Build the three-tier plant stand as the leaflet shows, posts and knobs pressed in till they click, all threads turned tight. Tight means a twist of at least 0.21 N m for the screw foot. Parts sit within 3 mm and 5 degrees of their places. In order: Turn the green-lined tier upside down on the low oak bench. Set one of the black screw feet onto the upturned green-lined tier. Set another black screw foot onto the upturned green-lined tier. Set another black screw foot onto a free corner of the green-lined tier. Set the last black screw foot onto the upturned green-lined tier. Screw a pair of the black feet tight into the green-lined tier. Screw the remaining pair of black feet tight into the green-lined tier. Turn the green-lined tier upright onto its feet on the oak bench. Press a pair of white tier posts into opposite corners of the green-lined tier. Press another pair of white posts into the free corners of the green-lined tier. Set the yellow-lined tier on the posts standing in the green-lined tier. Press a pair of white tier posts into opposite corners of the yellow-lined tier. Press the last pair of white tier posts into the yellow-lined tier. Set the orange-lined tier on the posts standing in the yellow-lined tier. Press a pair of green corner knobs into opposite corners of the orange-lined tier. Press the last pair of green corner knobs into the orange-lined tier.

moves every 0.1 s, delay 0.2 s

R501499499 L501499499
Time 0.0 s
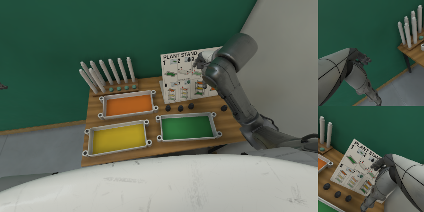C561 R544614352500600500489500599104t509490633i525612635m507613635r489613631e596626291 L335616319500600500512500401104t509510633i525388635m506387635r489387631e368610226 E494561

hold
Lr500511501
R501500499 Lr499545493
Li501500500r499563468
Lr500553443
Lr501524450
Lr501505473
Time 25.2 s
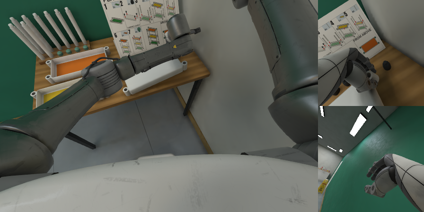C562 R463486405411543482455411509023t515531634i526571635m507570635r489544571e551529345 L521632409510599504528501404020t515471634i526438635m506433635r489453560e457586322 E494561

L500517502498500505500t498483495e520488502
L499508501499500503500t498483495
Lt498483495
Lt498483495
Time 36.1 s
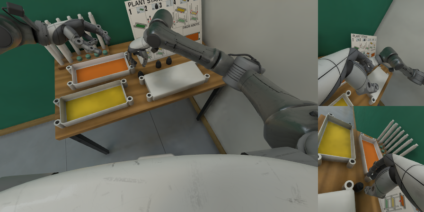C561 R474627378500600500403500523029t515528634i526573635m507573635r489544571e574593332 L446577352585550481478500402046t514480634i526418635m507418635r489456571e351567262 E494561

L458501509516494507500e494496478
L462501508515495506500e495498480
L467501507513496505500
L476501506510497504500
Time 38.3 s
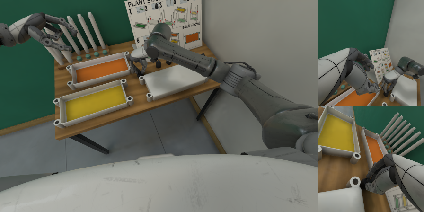C561 R474636377500600500403500523010t516538634i526565635m507564635r489544571e573598330 L420578359577563508486529405046t514480634i526418635m507418635r489456571e348565248 E494561

Rt501508497i499498499m500497498r500500499
Rt502515494i499494497m499494496r500500497
R500498500t502520492i499491496m499491495
R500489499t501518493i499490497r500500497
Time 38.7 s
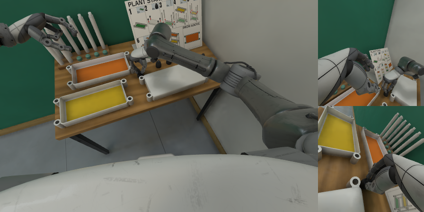C561 R474636377500600500403500523008t517540634i525565635m507562635r489544570e573598330 L420578359577563508486529405046t514480634i526418635m507418635r489456571e348565248 E494561

R501479499501501501500t501514495i498491497m500494497r500500497
R504471498500502503500t500510497i498493498m500495498r500500497
R508471498498503507500t500510497r500500497 L503498499
R512476497496505512500t500511497r500501497 L510495498497499499500
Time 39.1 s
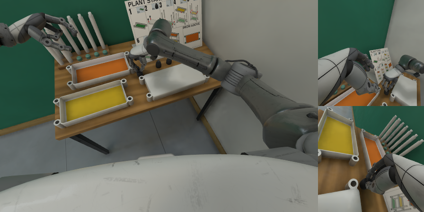C561 R474630377498600500403499524006t517541633i525565635m507562634r489544566e575596331 L420578359577563508486529405046t514480634i526418635m507418635r489456571e348565248 E494561

R515485495495506515500t500512496i499492498r500501497 L520491498494499499500
R518490495495507517500t500514495i499491497m500494498r500501497 L531487497491499499500
R518493494495507518500t501516494i499490497m500493497r500501497 L539483496488499498500
R519495494495507518500t501517494 L546481495486498498500
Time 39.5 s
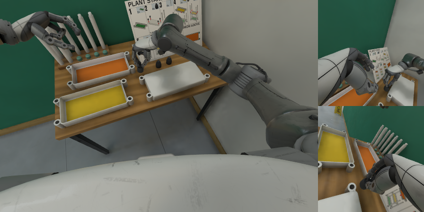C561 R478622376479598495407482532006t517541634i526565635m507562635r489545563e584600326 L427575358578562504488522403046t514480634i526418635m507418635r489456571e348561252 E494561

R518496494494507518500t500517494r500501499 L549479495485498498500
R518496494494508518500t500517494r500501499 L551479495485498497500
R517495494495508519500t500517493 L551481495484498497500
R517496494495508519500t500516493 L552486496484498496500
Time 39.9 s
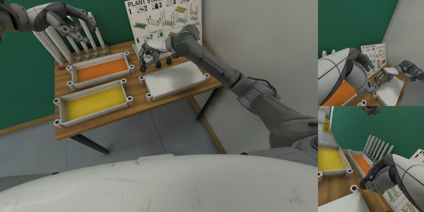C561 R484620373455589491418463544006t517541634i526564635m507562635r489546560e593609315 L447567356580559493490502400046t514480634i526418635m507418635r489456571e351558264 E494561

R518496493495507518500t500516493 L552492498485498494500
R518496493494507518500t500516494i497490496 L551505500486498490500
R518495493494507518500t500516494 L546518503488498487500
R518496492495508518500t500516494 L538533505490498485500
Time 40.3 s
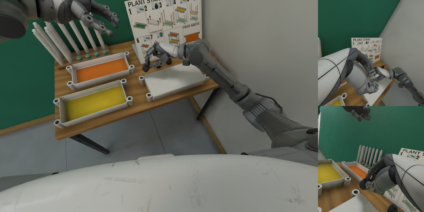C561 R490617371433573491435448555006t517541633i526564635m507561635r489546560e599617302 L468565356585549483492481402046t514480634i526418635m507418635r489456571e358563281 E494561

R519495491495508518500t500514495i498491497m499494497 L529543507493498483500
R520495491495508518500t500516494i498490496m499493497 L522550509496497483500
R520494491495507518500t500516494 L517553510498497483500
R522494489495508518500t500516494 L514554510499497483500
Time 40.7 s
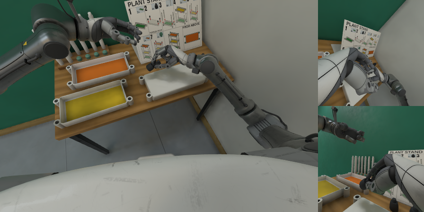C561 R498615368416553494457439566006t517541633i525565635m506561634r489546560e603625287 L481580359594527481489473404046t514480634i526418635m507418635r489456571e368584285 E494561

R523494489495508518500t500516494 L513553509499497484500
R525493488495508518500t500516494m500494497 L516545507499497486500
R527491487495508518500t499516494 L518534505499497489500
R529490486495508518500t499516494 L519520501
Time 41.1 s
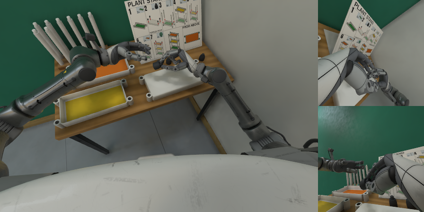C561 R507611365405531502481436574006t517541633i525565635m506561634r489546560e603631272 L487600363599505484486474404046t514480634i526418635m507418635r489456571e377604279 E494561

R529490486495508518500t499516494 L517507498
R524491487495508517500t499516494 L510500498
R515492489496507514500t499516494 L503499499
R500494495498504509500t499516494
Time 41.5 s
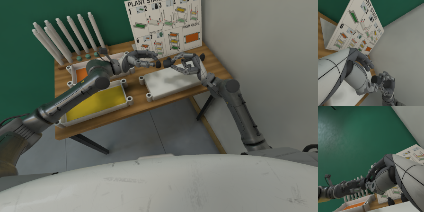C561 R518607360401507512505440580006t517541633i525565635m506561634r489546560e599636255 L494605364599500486486474404046t514480634i526418635m507418635r489456571e384611279 E494561

R488497500t498513496i499491497m500496498
R488499501t498510497i499492498m500497499
Rt498510497
Rt497511497
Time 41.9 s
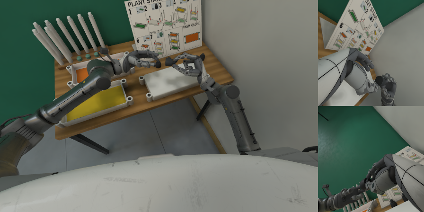C561 R517605360401500516513442581006t517540634i525564635m506561634r489546560e594638252 L494605364599500486486474404046t514480634i526418635m507418635r489456571e384611279 E494561

Rt497511496
Rt497511496
Rt497511496
R499499500t497511496
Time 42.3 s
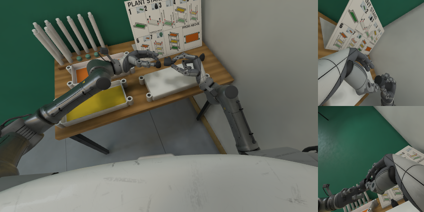C561 R516605359401500515513442581006t517540634i525564635m506561635r489546560e594638252 L494605364599500486486474404046t514480634i526418635m507418635r489456571e384611279 E494561

Rt497511496
Rt497511496
Rt497511496
Rt497511496
Rt497511496
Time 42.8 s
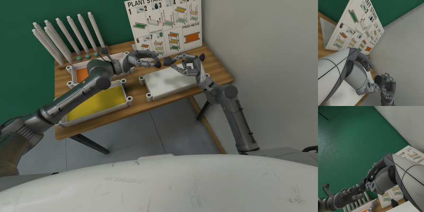C561 R516605360401500515513442581006t517540634i525564635m506561635r489546560e594638253 L494605364599500486486474404046t514480634i526418635m507418635r489456571e384611279 E494561

Rt496511496 L504500498500500498500
Rt496511496 L513501497500499495500
Rt496511496 L519502496499499494500
Rt496511496 L520502496
Rt496510497 L517500496499500498500t501496500i500503500m500503500
Rt496510497 L515499497500500499500t501495500i500504500m500504500
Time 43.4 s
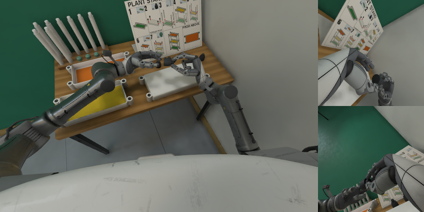C561 R516605360401500515513442581006t517540634i525564635m506561635r489546560e594638253 L499605363599494487485474404046t514480634i526418635m507418635r489456571e390617278 E494561

Rt496510497 L510498497t501495500i500504500m500504500
Rt496511496 L505499498t501496500i500504500m500504500
Rt496511496 L501499499t501496500i500504500m500504500
Rt496511496 Li500504500m500504500
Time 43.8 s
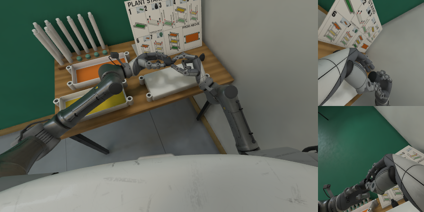C561 R516605360401500515513442581007t517540634i525564635m506561635r489546560e594638253 L504605362599493486485474405037t514475634i526422635m507422635r489456571e395620278 E494561

Rt495511496 Lt500501500i500504500m500504500
Rt495511496 L501499499i500504500m500504500
Rt495511496 Li500504500m500504500
Rt495511496 Li500504500m500499500
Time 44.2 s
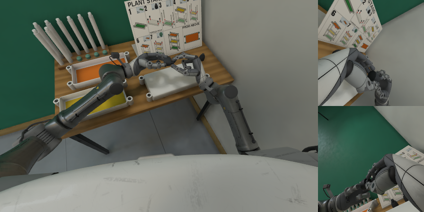C561 R516605360401500516513442581007t517540634i525564635m506561635r489546560e594638253 L504605362599493486485474405031t514475634i526428635m507427635r489456571e395620278 E494561

Rt497505498i499496498m500499499 Li500504500
R499500499499500500500t500500501i500500501m500499500 Li500499500m499500500
Rt500499500i500501500m500501500 Lt501491498i499502499m500504499r500500499
R500499499500500500500i500501500m500501500 Lt501487498i499504499m500507499r500500497
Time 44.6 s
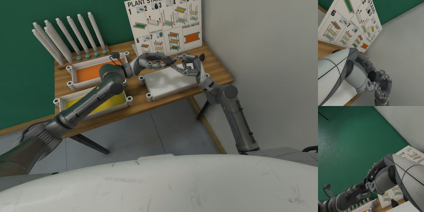C561 R516605360401500515513442581007t517539634i525564635m506561634r489546560e594638253 L505605362599493487485474405031t514476634i526431635m507427635r489456571e395621278 E494561

R506499498t500500499i500501499m500502500 Lt501490498m500505499
R515500496t500499500i500501500 Lt500489498i499506498m500506498r500500497
R522506492499499500500t499495500i500505500m500506500r500500501 L494499500t501488497i499507498m500507497r500500497
R522517487497498500500t499492500i500508500m500509500r500498505 L485500502t501487497r500500497
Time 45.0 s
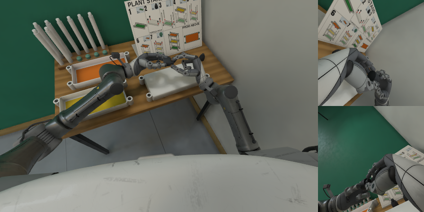C561 R518605359401500515513443581010t517538634i525566635m506563635r489546560e595638251 L505605362599493486485474405028t515473634i526430635m507429635r489456568e395621278 E494561

R518529481495497499500t499492500i500506500r500497507 L484501506502500504500t501486497r500499497
R515539476492496498500i500502500r500497507 L495501510504501510500t501486497r500499497
R514540475492495495500m501502500r500499506 L509500513505503515500t501486497i499507498r500499497e501482526
R513531476495495490500r500500504 L518500514506504518500t501485497m499507498r500499497
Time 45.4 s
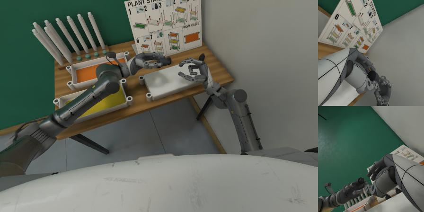C561 R526614354401502513510447584026t515530634i525573635m506571635r489544566e596638241 L500606364599497486486475404027t515473634i526431635m507429635r489456564e391616280 E494561

R511519479498496484500 L522501515506503519500t501484496i499508498m499508497
R509508483501496481500r500500501 L523500514507503519500t501484496r500499498
R507501486503496480500r500500501 L523500514507503519500t501483496m500509497r500499499
R505497489503497481500e542474506 L524500515507503519500t501482496
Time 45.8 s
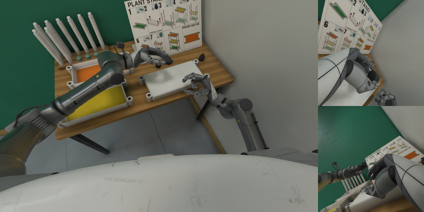C561 R531627344402518507497452588027t515529634i525572635m507573635r489543570e607632236 L507608370596522482487479403027t515473634i526431635m506429635r489454561e395609293 E494561

R505496490503497481500e538473507 L524500515507503519500t501482495i498509497
R505495490504497481500e531476506 L524500514507503520500t501482495
R504495490504498482500 L523500514507503520500t501482495
R503495491504498483500 L523501514507503519500t501482495
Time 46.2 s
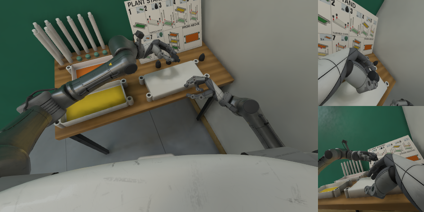C561 R534627340410544504480451585027t515529634i525572635m507573635r489543571e622622238 L516610376585549481487485402027t515473634i526431635m507429635r489454560e404601307 E494561

R502496493503499486500 L524500514507503519500t501482495
R501497495502499490500 L525501514507503519500t501482495
R500498496501499494500 L525501514507503519500t501482495
L524501513506503519500t500482495
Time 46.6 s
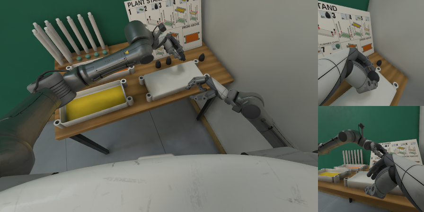C561 R536627337422562504467453582027t515529634i525572635m507573635r489543571e626619238 L526611383568572483486490402027t515473634i526431635m507429635r489454560e417590318 E494561

L524501513507503519500t500482495e540468521
L525501513507503519500t500482495
L525501514507503519500t500482495
L525502513507503519500t500482495
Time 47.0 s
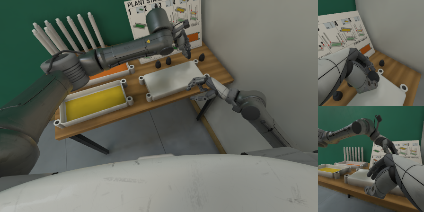C561 R536626336424565504465454581027t515529634i525572635m507573635r489543571e626618238 L535613389545588487483494402027t515473634i526431635m507429635r489454560e432578327 E494561

L525502513507503519500t500482495
L525503512507503519500t500482495
L523506511507503517500t500482495
L519512509506503514500t500482495e548487494
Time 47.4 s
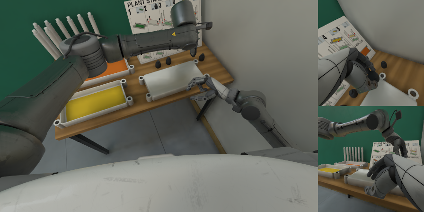C561 R536626336424565504465454581027t515529634i525572635m507573635r489543571e626618238 L544615395519598493480497402027t515473634i526431635m507429635r489454560e453567330 E494561

L513516506504502510500t500482495e536490493
L506518503t500482495m500509496e521493496
L501514500502500501500t500482495e508497498
L498507499t500482495
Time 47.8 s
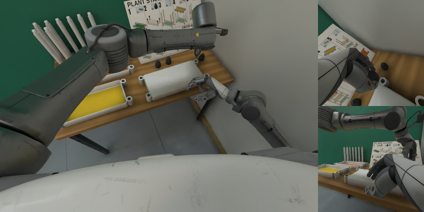C561 R536626336424565504465454581027t515529634i525572635m507573635r489543571e625618238 L550621399500600499476499403027t515473634i526431635m507429635r489454560e468562328 E494561

Lt500482495
L499500499t500482495i499508498m499509497
Lt500481495
L499499499t500482495
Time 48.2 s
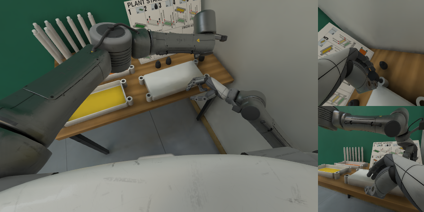C561 R536626336424565504465454581027t515529634i525572635m507573635r489543571e626618238 L550624400500600500476500403027t515473634i526431635m507430635r489454560e468563328 E494561

Lt500482495
Lt499482495
R498499498 L498498499t499482495
Lt499482495
Lt499482495
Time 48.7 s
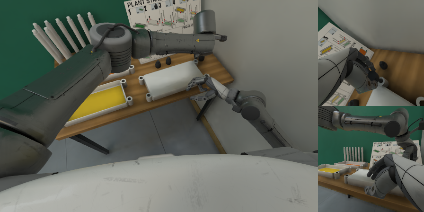C561 R535626336424565504465454581027t515529634i525572635m507573635r489543571e625618238 L550624400500600500476500403027t515473634i526431635m506429635r489454560e467563328 E494561

Lt499482495
Lt499482495
L499500498t499482495
L500504497500500499500t499482495
L501508497499500497500t499482495e501502500
L501509497t499482495e502499500
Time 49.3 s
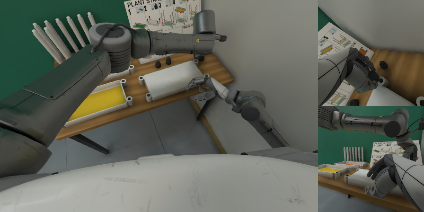C561 R535626336424565504465454581027t515529634i525572635m507573635r489543571e625619238 L550625399501600500476500403027t515473634i526431635m506429635r489454560e467563328 E494561

L500508498t499482495e502498499
L500507498t499482495e503498498
L500506499500501499500t499482495e503499499
L499505499500508499500t498483495e497500501
